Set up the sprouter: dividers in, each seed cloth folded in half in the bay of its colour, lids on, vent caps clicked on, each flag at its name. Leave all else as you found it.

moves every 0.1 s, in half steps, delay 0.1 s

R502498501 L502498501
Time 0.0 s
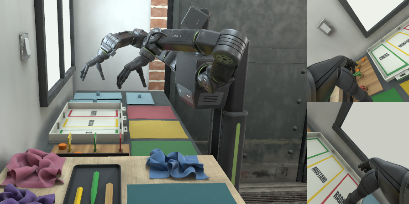C515 R428579651500600500404500474081t513490603i518589604m503590605r489590602l476588586e481533727 L482568561500600500596500526081t513510603i518411604m503410605r489410602l476412586e563525518

hold
Li501500500r500509501l500502501
Lm501500500r500536496l502520506
Li502500500m502500500r502554473l505545497
Lr502544457l506551473
Lr502520462l504533460
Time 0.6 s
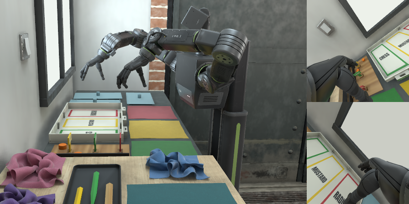C515 R428579651500600500404500474081t513490603i518589604m503590605r489590602l476588586e481533727 L482568561500600500596500526081t513510603i519411604m504410605r489447596l478435591e563525518

hold
Ll500500488
Li500501500r500499496l500499496
R503500502 L501502498500502500500t500494501i500509501m500506500
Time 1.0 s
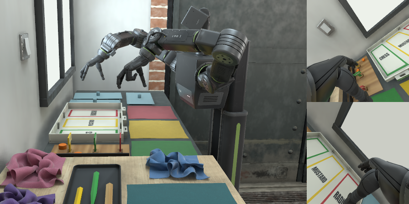C515 R428579651500600500404500474081t513490603i518589604m503590605r489590602l476588586e481533727 L482568561500600500596500526081t513511603i520411604m505410605r491467559l482468552e563525518

R507500505500498500500 L499504492497506500500t500489501i500514501m500512500
R510498510 L495506487496512499500t500489501i500514501m500512500r500500499e496522488
R512498514500496500500 L493506483496516499500t500488500i500512500m500512500e494530484
R515496518500496500500 L491510479496520499500t500488500i500511500m500512500e494540481
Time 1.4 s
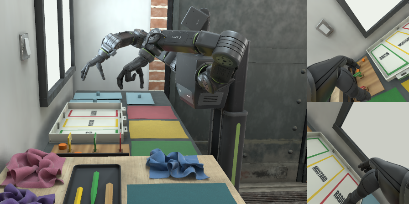C515 R429579651500600500404500473081t513490603i518589604m503590605r489590602l476588586e482534728 L481568560501600498597500522063t513500605i520426606m505422605r491466556l482467550e563526518

R518498520500494500500 L488512472493526500500t500488500i500510500m500512500e497544480
R522496525500492500500 L484516464490532500500t500487500i500505500m500512500e499546480
R526496528500492500500 L482518460490536500500i500506500m500505500
R527496531500492500500 L480520459490538500500t500497500m500505500
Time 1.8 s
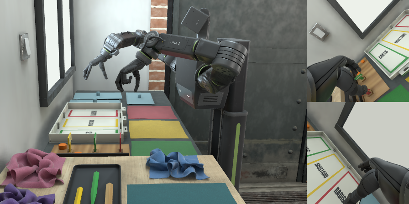C515 R432578655500600500405500469081t513490603i518589604m503590605r489590602l476588586e484535732 L479571555501600494600500507036t513485605i520437606m505437605r491466556l482467550e563534514

R527498531500492500500 L480520456490538500500i500501500m500501500
R527498531500492500500 L480520456489538502500t500492499i500505499m500506499r500500499l500500499
R527496531500490500500 L480520456488538504500t500498500i500501500m500501500r501500500
R527496531500490500500 L480520456488538504500t500493499i500504499m500504499r500500499
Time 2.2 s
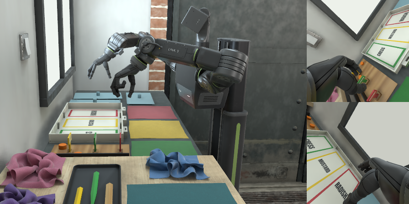C515 R436578660500600500406500465081t513490603i518589604m503590605r489590602l476588586e488538738 L475574547499599488599499484026t513480604i520442605m505441605r492466555l482467550e564539512

R527496531500490500500 L480520456489538505500t500502500i500498500m500499500r500500501l501500500
R526498533500492500500 L480518456489538505500
R526498533501492498500 L480518456489540505500
R527496531501492498500 L481520455489540505500
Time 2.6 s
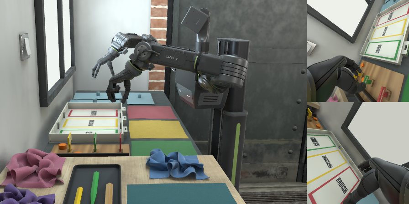C515 R441578665499600500408499460081t513490603i518589604m503590605r489590602l476588586e492541743 L471578540493598483593500462027t513480604i520441605m505441605r492466556l482467550e564543511

R527496531501492498500 L480520456491540506500
R525496530500490500500 L481520455490538507500
R527498531500490500500 L480520456490538507500
R527498531500490500500 L481520455490538507500e487502501
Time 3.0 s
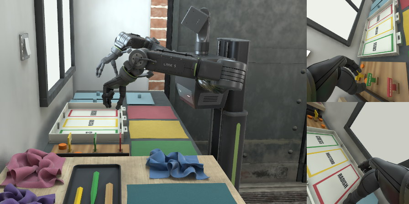C515 R445577670500600500411500455081t513490603i518589604m503590605r489590602l476588586e497545748 L467581532486597480581500442028t513481604i520440605m505441605r492466556l483467550e563546510

R527498531500492500500 L481520455491538509500
R527496531500492500500 L481518455491540509500
R527496531501492498500 L482520456493540510500
R526496533501492498500 L482520456493540510500
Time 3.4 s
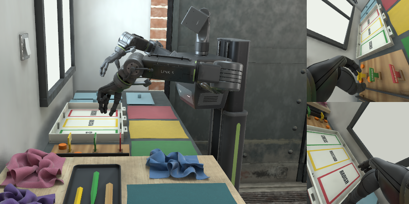C515 R449577676499600500413499450081t513490603i518589604m503590605r489590602l476588586e502550753 L463585524477595480566500425028t513481604i520440605m505441605r492466556l483467550e561547510

R527498531501492498500 L481520455493538510500
R526498533500492500500 L481520455493538510500
R527496531500490500500 L481520455493538510500
R525496530500490500500 L481520455495538511500
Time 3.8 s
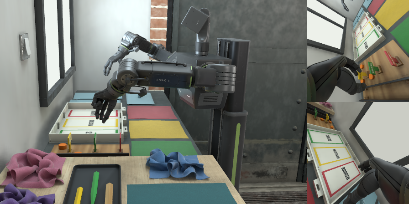C515 R453577681500600500416500446081t513490603i518589604m503590605r489590602l476588586e507555756 L459588516468593483547500412028t513481604i520440605m505441605r492466556l483467550e556549510

R525496530500490500500 L479520453495540511500
R527498534500490500500 L479528453495540511500
R531498536500490500500 L477538452495538511500
R532498538501490498500 L477556457496532509500
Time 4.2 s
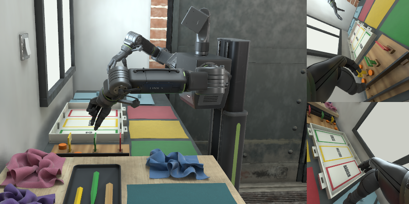C515 R457576686499600500419499441081t513490603i518589604m503590605r489590602l476588586e513560759 L455592508459591490526500403028t513481604i520440605m505441605r492466556l483467550e548552512

R531498536501488498500 L478572465498524506500e429530521
R527498531501490498500 L481578475498516503500
R522500525498490499500 L485572482499510502500
R518500520e521508505 L491556489
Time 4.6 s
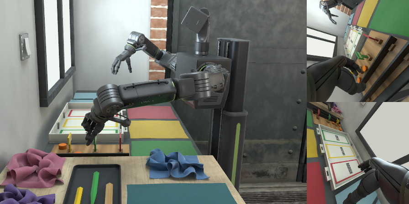C515 R462576692500600500423500436081t513490603i518589604m503590605r489590602l476588586e519566761 L451604503455589495512501401028t513481604i520440605m505441605r492466556l483467550e537557515

R512498514500494500500 L494540491
R509498509 L498524496497502500500
L500510497
R503500502
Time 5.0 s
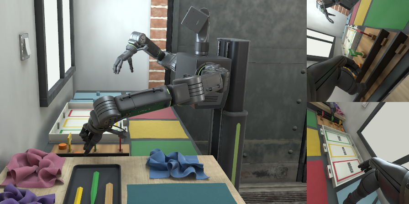C515 R464576694500600500425499434081t513490603i518589604m503590605r489590602l476588586e522567761 L450611501455589496509500400028t513481604i520440605m505441605r492466556l483467550e532561517

L502498501500500500500
hold
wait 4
R504498501 L504498501
hold
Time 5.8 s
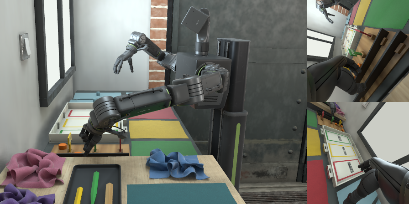C515 R464576694500600500425500434081t513490603i518589604m503590605r489590602l476588586e522567762 L450611501455589496509500400028t513481604i520440605m505441605r492466556l483467550e532561517

hold
R502498501 L502498501
hold
hold
L502504501
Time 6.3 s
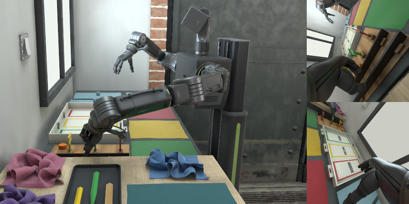C515 R464576694500600500425500434081t513490603i518589604m503590605r489590602l476588586e522567762 L450611501455589496509500400028t513481604i520440605m505441605r492466556l483467550e532561517

L502512501
L502524501
L502532501
L500538500
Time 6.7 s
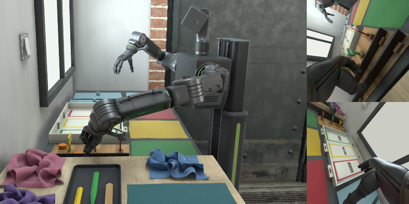C515 R464576694500600500425500434081t513490603i518589604m503590605r489590602l476588586e522567762 L450614501455589496509500400028t513481604i520440605m505441605r492466556l483467550e532562517

L500538500
L502532501
L502522501
L502512501
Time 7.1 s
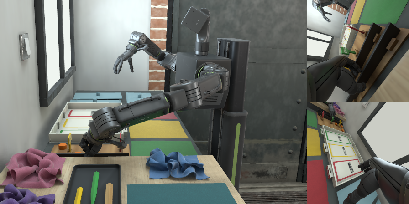C515 R464576694500600500425500434081t513490603i518589604m503590605r489590602l476588586e522567762 L450620501455589496509500400028t513481604i520440605m505441605r492466556l483467550e530566518

hold
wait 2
Lt500498500i500502500m500502500
Lt500495500i500504500m500504500
Li500504500
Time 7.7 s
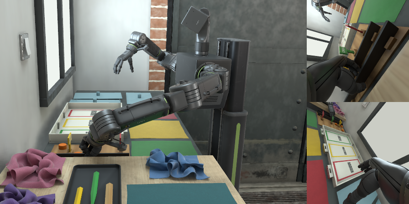C515 R464576694500600500425500434081t513490603i518589604m503590605r489590602l476588586e522567762 L450621501455589496509500400026t513480604i520441605m505442605r492466556l483467550e530567518

Lt500496500i500504500m500504500
Lt500497500i500504500m500504500
Lt500497500i500504500m500504500
Lt500497500i500504500m500504500
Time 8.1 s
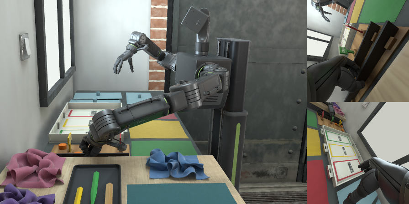C515 R464576694500600500425500434081t513490603i518589604m503590605r489590602l476588586e522567762 L450621501455589496509500400016t513475604i520446605m505447605r492466556l483467550e530567518

Lt500497500i500505500m500504500
Lt500496500i500505500m500504500
Li500505500m500504500
Lt500496500i500505500m500504500
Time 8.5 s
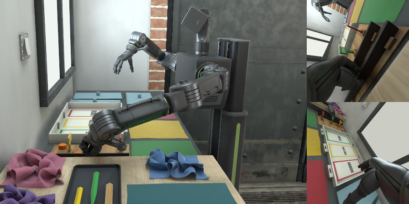C515 R464576694500600500425500434081t513490603i518589604m503590605r489590602l476588586e522567762 L450621501455589496509500400007t513471604i520452605m505452605r492466556l483467550e530567518

Lt500496500i500505500m500505500
Lt500501500i500502500m500505500
Lt501485494i498507496m499506496r500500498
Lt504469484i496514493m499512492l500500498
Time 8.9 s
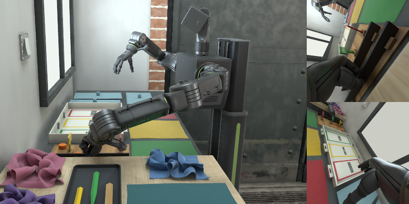C515 R464576694500600500425500434081t513490603i518589604m503590605r489590602l476588586e522567762 L450621501455589496509500400004t513471605i520455606m505456606r492466556l483467550e530567518

Lt506459473i495519489m498517488r500500497
Lt506462475l500500498
Li498520489r500500498l500500498
Lm499518488r500500498
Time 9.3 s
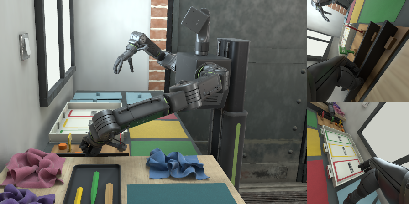C515 R464576694500600500425500434081t513490603i518589604m503590605r489590602l476588586e522567762 L450621501455589496509500400000t513468604i519456605m505455605r492466553l482467548e530567518

Lr500500498l501500498
hold
Lr500500498l500499498
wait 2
L503490500r500499498l500499498
L503480500
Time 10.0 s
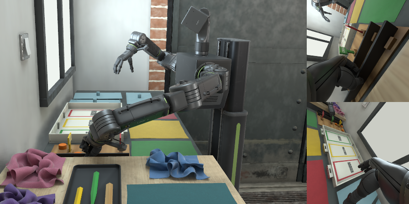C515 R464576694500600500425500434081t513490603i518589604m503590605r489590602l476588586e522567762 L450621501455589496509500400000t513468604i519456605m505455605r492466550l482466544e530567518

L502466501
L502456501
L502444501t506464476r499499499
L503432502
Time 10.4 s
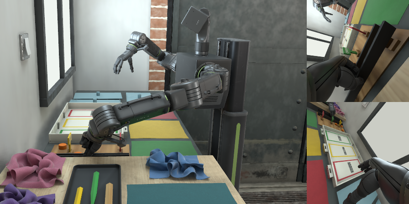C515 R464576694500600500425500434081t513490603i518589604m503590605r489590602l476588586e522567762 L449617501455589496509500400000t513467603i519455605m505455605r492466548l482465543e531565517

L503422502
L502416504
L500416514
L498420530
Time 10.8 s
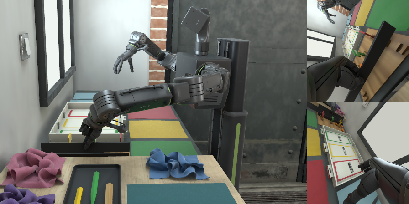C515 R464576694500600500425500434081t513490603i518589604m503590605r489590602l476588586e522567762 L450605501455589496509500400000t513467603i519455605m505455605r491465547l482465543e532560517

L493440559
L490464584e526474491
L486484603e520480492
L486492610e518482495
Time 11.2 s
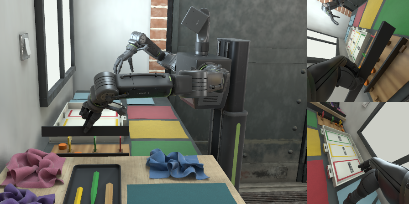C515 R464576694500600500425500434081t513490603i518589604m503590605r489590602l476588586e522567762 L448594509455589495509500400000t513467603i519455605m505455605r491465547l482465543e536555515

L485496614
L485498614
L484500613502500501500
L484500613e483486510
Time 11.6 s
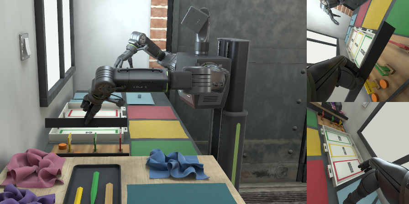C515 R464576694500600500425500434081t513490603i518589604m503590605r489590602l476588586e522567762 L445593528455589495510499400000t513467603i519455605m505455605r491465547l482465543e538552515

L482502615
L485504614
L485506614
L486508613e462484522
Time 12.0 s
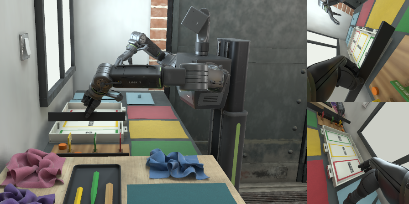C515 R464576694500600500425500434081t513490603i518589604m503590605r489590602l476588586e522568762 L442594547455589495510499400000t513467603i519455605m505455605r491465547l482465543e535550517

L485510612t505464477m499518487r500499500e459480527
L485512612
L485514612502498501500
L485514612
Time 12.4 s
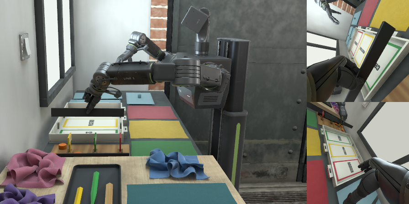C515 R464576694500600500425500434081t513490603i518589604m503590605r489590602l476588586e522567762 L439595566455589495510500400000t513467603i519455605m505456604r491464547l482465543e528547521

L485514612e445480547
L485514612e443478553
L486514610e443474560
L485514607500500500500
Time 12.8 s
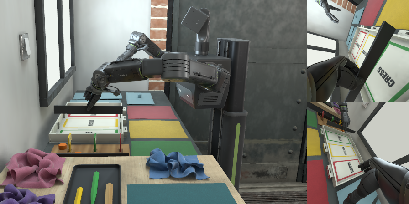C515 R464576694500600500425500434081t513490603i518589604m503590605r489590602l476588586e522567762 L436598585455589495511500401000t513467603i519455605m505455604r491464547l482465543e519543528

L486522596
L491532579
L495544553
L499548526
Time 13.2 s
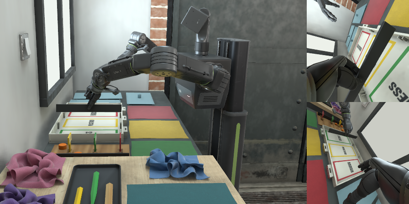C515 R464576695500600500425500434081t513490603i518589604m503590605r489590602l476588586e522567762 L433602602455589495511500401000t513467603i519455605m505455604r491464547l482465543e511541538

L501542508
L503532500
L503516500
hold
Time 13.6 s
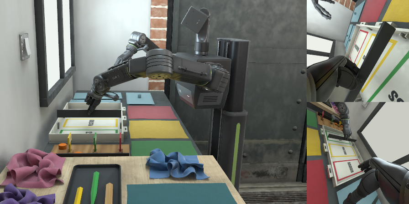C515 R464576694500600500425500434081t513490603i518589604m503590605r489590602l476588586e522567762 L433609605455589495511500401000t513467603i519455605m505455604r491464547l482465543e508544540

hold
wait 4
L502500497
hold
hold
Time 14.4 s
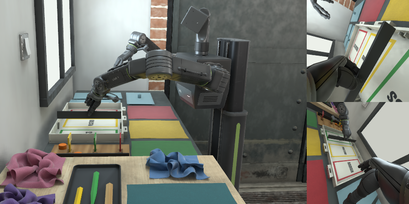C515 R464576695500600500425500434081t513490603i518589604m503590605r489590602l476588586e522567762 L433610605455589495511500401000t513467603i519455605m505455604r491464547l482465543e507545540

hold
hold
L504500498503502500500t504464477
L504502498506504502500
L502504497510506500500
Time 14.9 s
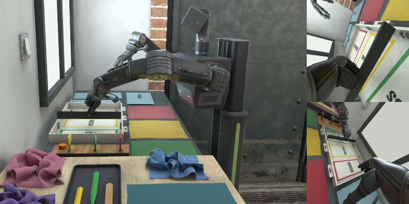C515 R464576695500600500425500434081t513490603i518589604m503590605r489590602l476588586e522567762 L433611605455589495510500401000t513467603i519455605m505455604r491464547l482465543e507545540

L502506497512506501500
L502506497511506498500
L502506497510506500500
hold
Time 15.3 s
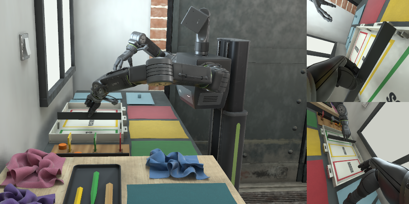C515 R464576695500600500425500434081t513490603i518589604m503590605r489590602l476588586e522567762 L433612605455589502507506400000t512467603i519455605m505455604r491464547l482465543e508551537

hold
hold
hold
L502502501
L502506501
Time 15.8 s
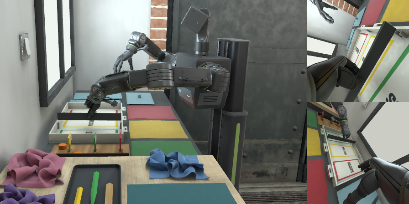C515 R464576695500600500425500434081t513490603i518589604m503590605r489590602l476588586e522567762 L433612605455589505505509401000t512467603i519455605m505455604r491464547l482465543e508554536

L502512501
L503514500e498500503
L503516500e498502503
L503516500
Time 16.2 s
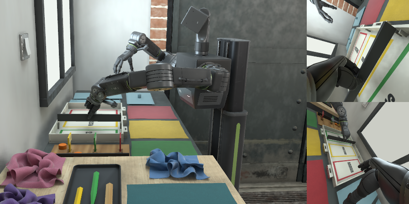C515 R464576695500600500425500434081t513490603i518589604m503590605r489590602l476588586e522567762 L433614605455589505505509401000t512467603i519455605m505455604r491464547l482465543e508554537

L503516500
L504518498
L504518498
L504518498
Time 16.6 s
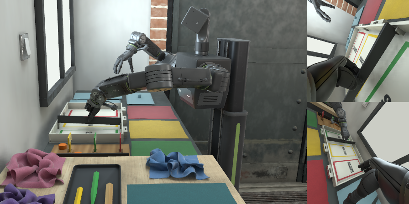C515 R464576695500600500425500434081t513490603i518589604m503590605r489590602l476588586e522567762 L433617605455589505505509401000t512467603i519455605m505455604r491464547l482465543e508555537

L501516498
L503516500
L503516500
L503514500
